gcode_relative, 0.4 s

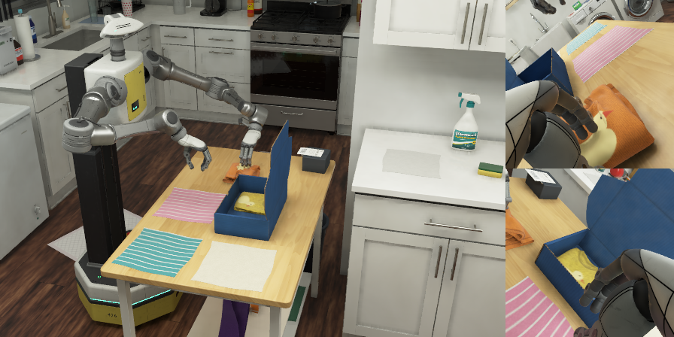R 501 -331 202, 0 0 -100, 97 26 0, 26, tips 15 29 134, 25 71 135, 7 72 135, -11 72 131. L 616 56 47, -2 -13 -99, 9 99 -14, 42, tips 14 -22 134, 25 -80 135, 7 -80 135, -11 -80 132. Base. Camera 1153 -2333 1245, -19 87 -45, 98 21 0

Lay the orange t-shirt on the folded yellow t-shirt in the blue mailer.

T1 G91 G1 X0.0 Y0.0 Z0.0 A0.0 B0.0 C0.0 S26.4
T2 G91 G1 X0.6 Y0.9 Z-20.4 A0.0 B0.0 C0.0 S42.0
